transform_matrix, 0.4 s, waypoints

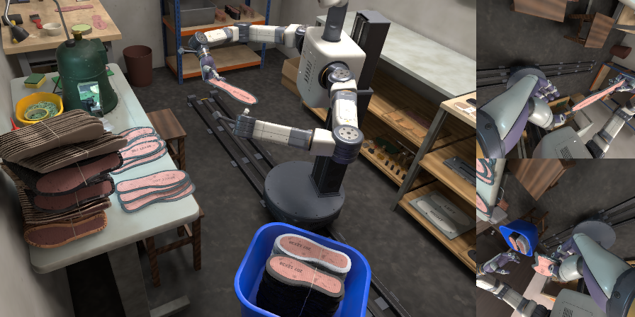R 507 -48 919, -47 88 2, 7 6 -100, 0, tips 15 36 124, 21 51 125, 4 51 125, -12 47 122, -28 49 109. L 437 229 918, -38 -92 2, -20 10 97, 40, tips 15 -19 124, 21 -74 125, 4 -74 125, -13 -74 122, -28 -77 109. Base. Camera 698 1367 1706, -16 -74 -65, -98 16 6
right matrix: 0.881 0.068 -0.468 0.507 0.465 0.056 0.883 -0.048 0.086 -0.996 0.018 0.919; gripper: 0.000; thumb: 0.015 0.036 0.124; index: 0.021 0.051 0.125; middle: 0.004 0.051 0.125; ring: -0.012 0.047 0.122; little: -0.028 0.049 0.109
left matrix: 0.900 -0.203 -0.385 0.437 -0.371 0.101 -0.923 0.229 0.227 0.974 0.015 0.918; gripper: 0.040; thumb: 0.015 -0.019 0.124; index: 0.021 -0.074 0.125; middle: 0.004 -0.074 0.125; ring: -0.013 -0.074 0.122; little: -0.028 -0.077 0.109
base: 0.000 0.000 0.000

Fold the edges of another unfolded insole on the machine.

right matrix: 0.882 0.069 -0.466 0.506 0.463 0.056 0.884 -0.048 0.087 -0.996 0.018 0.919; thumb: 0.016 0.049 0.120; index: 0.020 0.042 0.122; middle: 0.004 0.048 0.123
left matrix: 0.900 -0.203 -0.386 0.437 -0.373 0.102 -0.922 0.230 0.227 0.974 0.016 0.918; thumb: 0.016 -0.019 0.124; middle: 0.004 -0.075 0.125
base: -0.007 0.021 0.253
